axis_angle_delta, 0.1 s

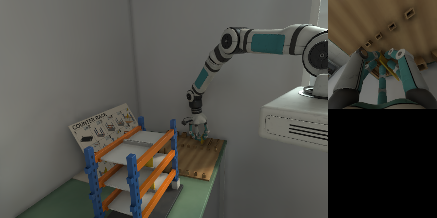R 648 -230 878, -13 -5 -99, 36 -93 0, 28, tips 0 -23 147, 21 -7 147, 13 18 147, -13 18 147, -21 -7 147. Base. Camera -13 699 1368, 69 -67 -26, -71 -71 -5

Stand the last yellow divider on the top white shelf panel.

position: 0.0 0.0 0.0; gripper: 2.1; thumb: 0.0 0.4 0.0; index: -0.4 0.1 0.0; middle: -0.3 -0.4 0.0; ring: 0.2 -0.3 0.0; little: 0.4 0.1 0.0
